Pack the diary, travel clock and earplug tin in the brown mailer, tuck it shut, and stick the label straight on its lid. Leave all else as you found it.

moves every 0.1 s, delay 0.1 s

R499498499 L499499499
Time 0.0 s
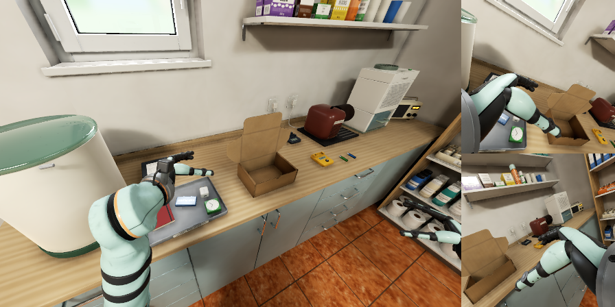C536 R615595312431530566564482575081t513490603i518589604m503590605e607593197 L481568333576530558562494422081t513510603i518411604m503410605e449620257 E486532

B500498501
B501491502
B503482504
B504473506
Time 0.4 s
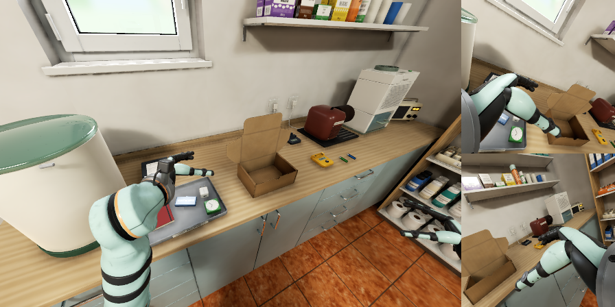C536 R616594313432530566564482574081t513490603i518589604m503590605e608593197 L481568333576530558562494422081t513510603i518411604m503410605e450620258 E486532

B505465508
B507457510
B508451512
B509445513
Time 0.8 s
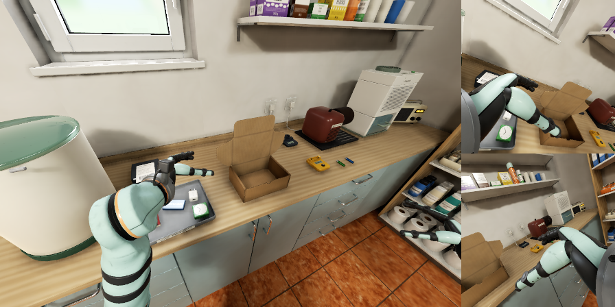C536 R615594313431530566564482574081t513490603i518589604m503590605e605593196 L481568333576530558562494421081t513510603i518411604m503410605e447620257 E486532

B510440514
B510436515
B511433516
B511432516
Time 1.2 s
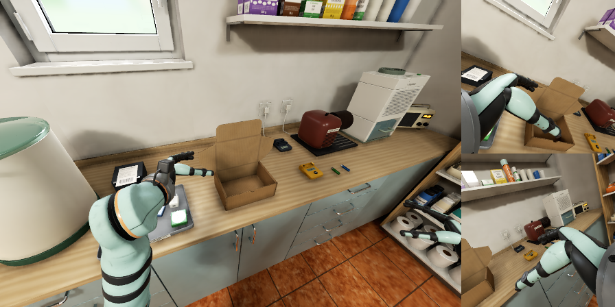C536 R615594312431530566564482574081t513490603i518589604m503590605e608593197 L481568333576530558562494422081t513510603i518411604m503410605e449620258 E486532

B511432516
R498498500 B511433516
B510436515
B509440514
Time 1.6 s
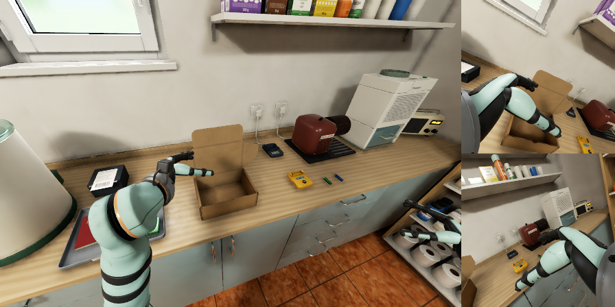C536 R615595312431530566564482575081t513490603i518589604m503590605e607593197 L481568332576531557562494422081t513510603i518411604m503410605e448620257 E486532

B509445514
B508451512
B507456510
B506464509
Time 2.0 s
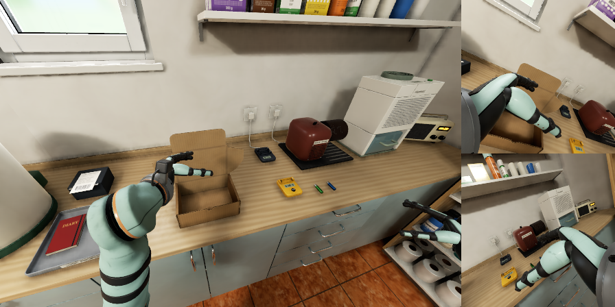C536 R614595312431530566564482575081t513490603i518589604m503590605e604593195 L480568332576531557562494422081t513510603i518411604m503410605e446620256 E486532

B504472507
B503481504
B502490502
hold
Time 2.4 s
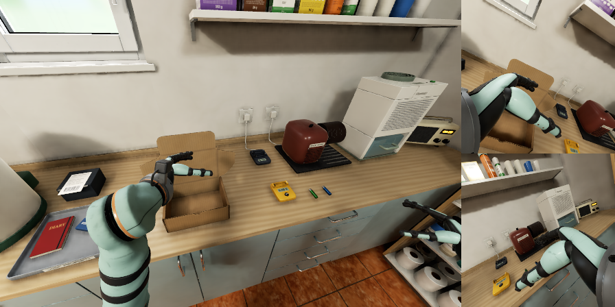C536 R614595312431530566564482575081t513490603i518589604m503590605e606593196 L480568332576531557562494422081t513510603i518411604m503410605e447620257 E486532

hold
hold
hold
hold
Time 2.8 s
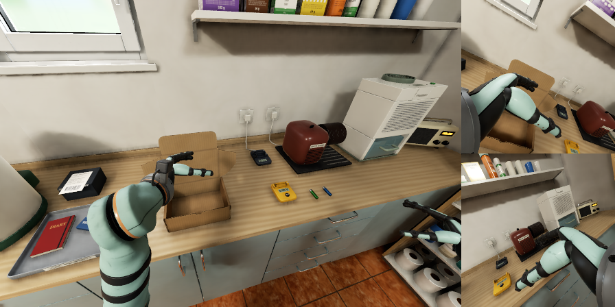C536 R615594312431530566564482575081t513490603i518589604m503590605e608593197 L481568333576530558562494422081t513510603i518411604m503410605e449620258 E486532

hold
hold
hold
E502501
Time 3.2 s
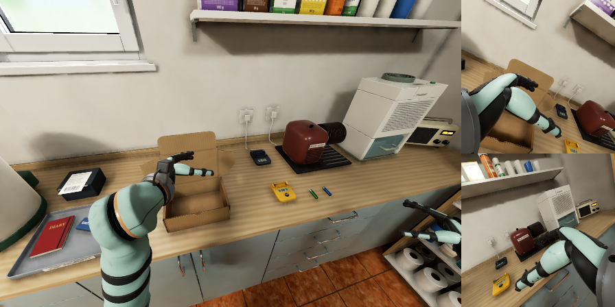C536 R615595312431530566564482575081t513490603i518589604m503590605e607593197 L481568333576531557562494422081t513510603i518411604m503410605e449620257 E486532

E519508
E548520
E576532
E591538
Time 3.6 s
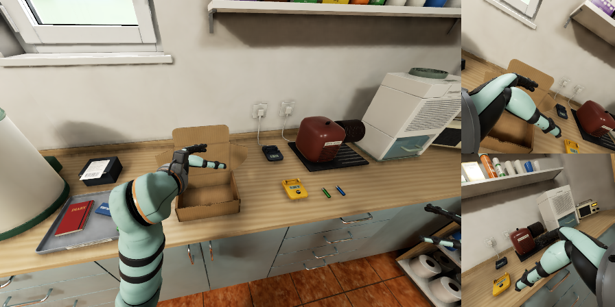C540 R627593293443530577575482563081t513490603i518589604m503590605e601592181 L498566335584531544548494413081t513510603i518411604m503410605e454618266 E495536

E583535
E557524
hold
hold
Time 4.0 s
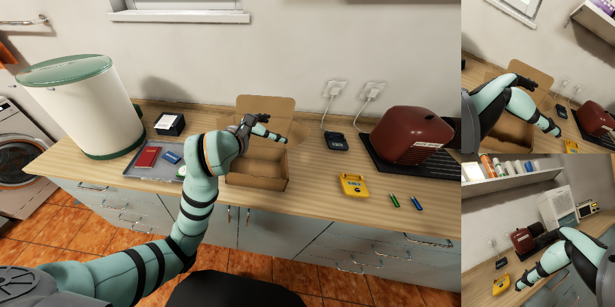C547 R640591257466530589590482540081t513490603i518589604m503590605e584589156 L527564332593530519522494403081t513510603i518411604m503410605e466616278 E512543

hold
hold
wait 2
L490502509501495500500e487502506
L481506518502490499500e473503512
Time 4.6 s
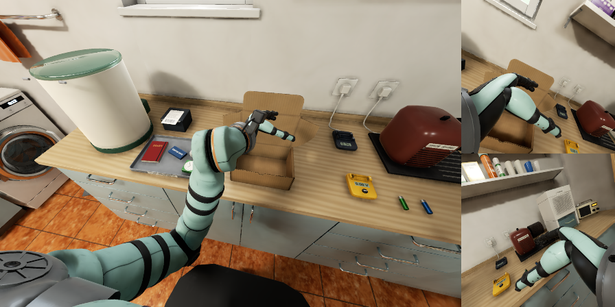C548 R641591254468530590591482538081t513490603i518589604m503590605e582589154 L529564332594530518521494402081t513510603i518411604m503410605e465616280 E513543

L473508525503486499500e465503514
L469510531504483499500e463501513
L468510533504482498500e473503504
L468511532504482498500e487506494
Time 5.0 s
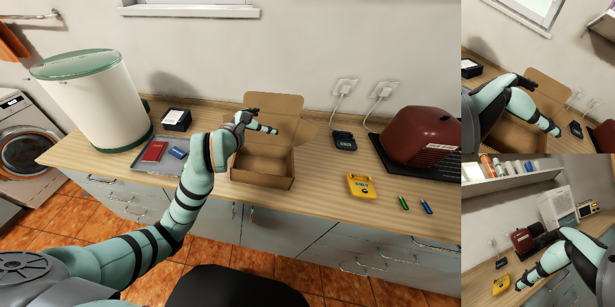C548 R641591254468530590591482538081t513490603i518589604m503590605e582589154 L519567343589528537539498408081t513510603i518411604m503410605e453617285 E513543

L468511531504482499500e495507490
L467510532505482499500e497505490
L465508530507482499500
L462506527509483500500
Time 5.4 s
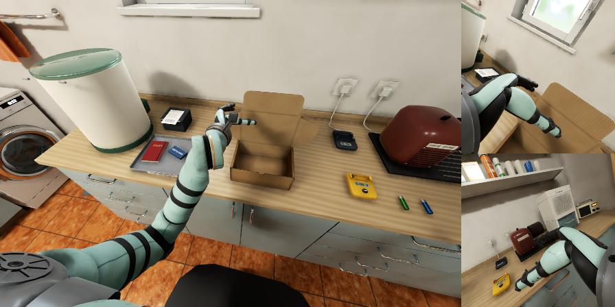C548 R641591254468530590591482538081t513490603i518589604m503590605e582589154 L505572358576523560562503421081t513510603i518411604m503410605e449619282 E513543

L460504524511485501500
L460502521513486502500
L460501520514487502500
L460500518515489502500e489504491
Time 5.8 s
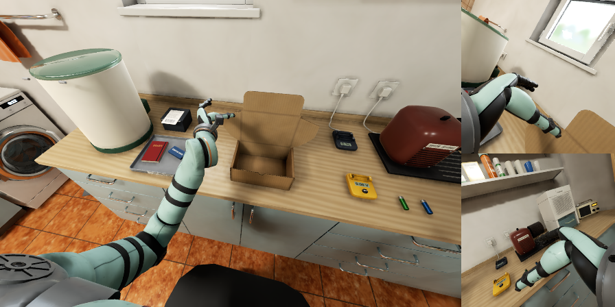C548 R641591254468530590591482538081t513490603i518589604m503590605e582589154 L486574371558511581579517441081t513510603i518411604m503410605e442621278 E513543

L462498516516492504500e486503492
L464498513517495506500e483502493
L467498511517498507500
L470500509515501508500
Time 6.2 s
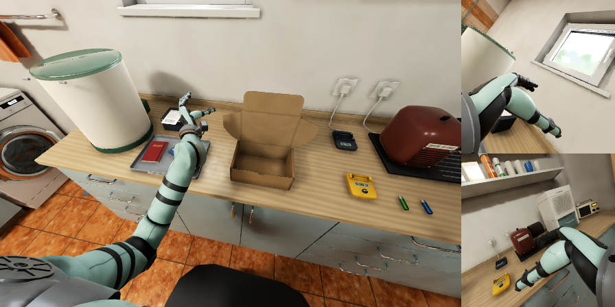C548 R641591254468530590591482538081t513490603i518589604m503590605e582589154 L470573378550494586582536455081t513510603i518411604m503410605e434622275 E513543

L474502507513505510500
L478505505511508512500
L482509504507510512500
L485513504503512512500
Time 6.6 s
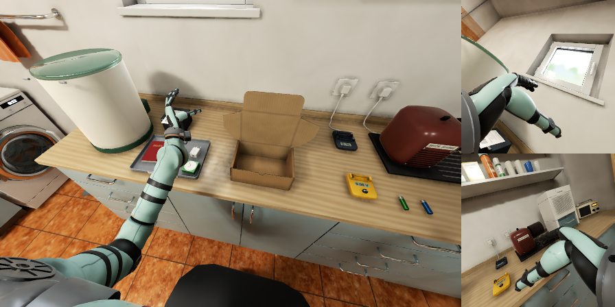C548 R641591254468530590591482538081t513490603i518589604m503590605e582589154 L460575381559487580570557457081t513510603i518411604m503410605e425621273 E513543

L487517505498513512500
L487521505494512512500
L486523505491511511500
L486525505488510510500
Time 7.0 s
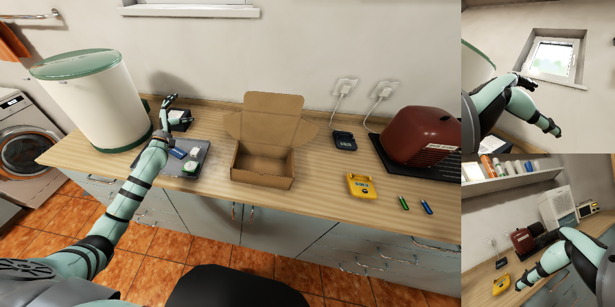C548 R641591254468530590591482538081t513490603i518589604m503590605e582589154 L455584383573503568550566443081t513510603i518411604m503410605e404611275 E513543

L485525505486508509500
L485524506484505508500e492495498
L485523506483503507500e519519493
L484524506482500505500e525523494
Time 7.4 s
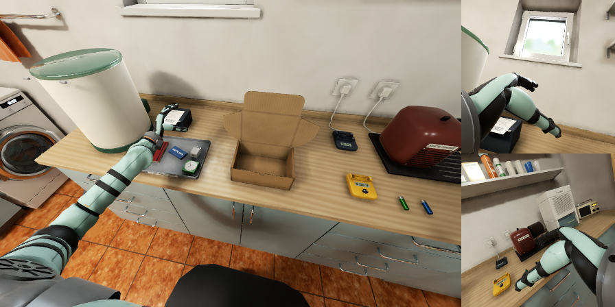C548 R641591254468530590591482538081t513490603i518589604m503590605e583589154 L450595384578523558536558427081t513510603i518411604m503410605e397605276 E513543

L484523506482497504500e521516499
L485519508482495502500e518510503
L488516508483493500500
L491512508484491500500
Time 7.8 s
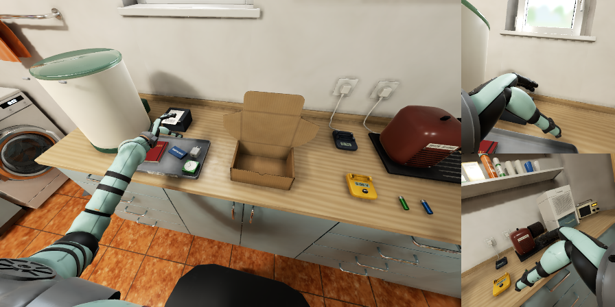C548 R641590254468530590591482538081t513490603i518589604m503590605e582589154 L442606388575544550537536414081t513510603i518411604m503410605e407613276 E513543

L495508508485489499500
L498505509487487498500
L500503508488486498500
L501501507489485498500
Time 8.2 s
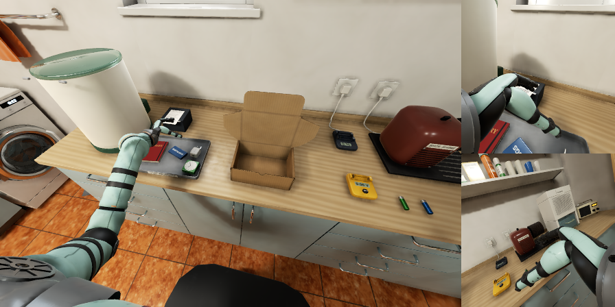C548 R641590254469530590591482538081t513490603i518589604m503590605e583589154 L440611391568552551550518415081t513510603i518411604m503410605e415615279 E513543

L499500506490485499500
L498500505490485499500
L494501502490484501500
L491502500490484502500
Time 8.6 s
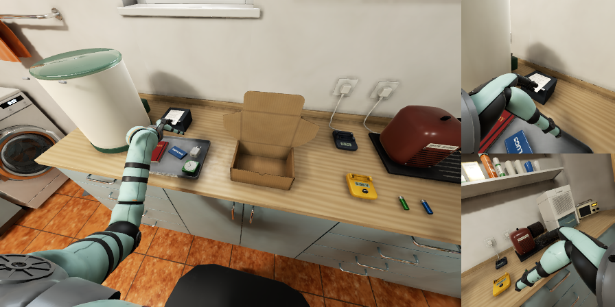C548 R641590254469530590591482538081t513490603i518589604m503590605e582589154 L439612394556560557570502429081t513510603i518411604m503410605e430617285 E513543

L488502498490485503500
L486502496490485504500
L483503493490485505500e505496507
L482504491490486505500e499496506
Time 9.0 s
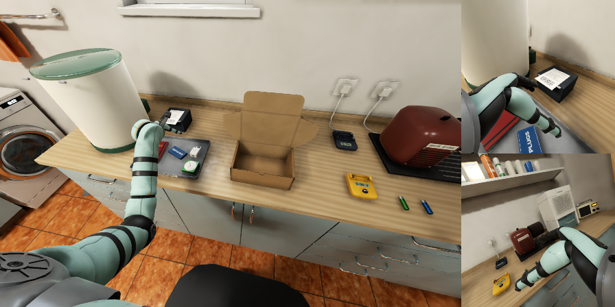C548 R641590254468530590591482538081t513490603i518589604m503590605e582589154 L433614393542570558583496445081t513510603i518411604m503410605e436616287 E513543

L480504490490486506500e503496506
L479504488489486506500
L478503486489486506500e505496506
L478503485489487507500e497497505
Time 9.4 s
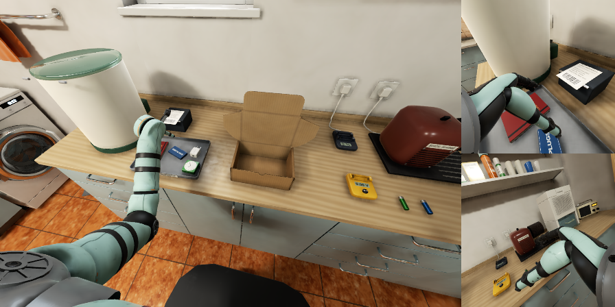C548 R641591254468530590591482538081t513490603i518589604m503590605e582589154 L424617388523581554594496465081t513510603i518411604m503410605e437614290 E513543

L478502484490487507500e497497505
L479502485490488506500
L484501488492491505500
L490500492495494503500
